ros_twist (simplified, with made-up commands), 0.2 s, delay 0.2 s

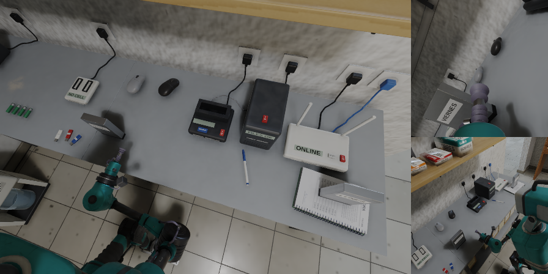R 404 75 96, 100 -1 0, 0 -71 -71, 40. Camera 300 -317 725, 34 17 -93, 29 -95 -7

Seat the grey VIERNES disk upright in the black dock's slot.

twist: {linear: {x: 0.001, y: 0.217, z: -0.013}, angular: {x: 0.00, y: 0.00, z: 0.00}}
gripper: {position: 0.040}
